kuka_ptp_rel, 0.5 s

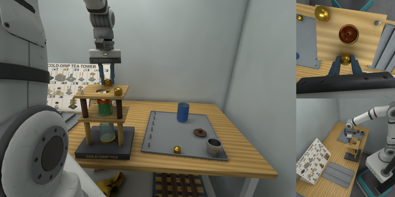R joints -41 11 115 0 54 167, 391 283 257, 0 0 -100, -80 60 0, 27. Torso joints 496. Base. Camera 67 -223 414, 69 62 -37, 67 -74 2

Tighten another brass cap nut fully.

PTP_REL {A1 -0.02, A2 0.01, A3 0.01, A4 -0.05, A5 -0.04, A6 -17.30}
GRIP(41.5)
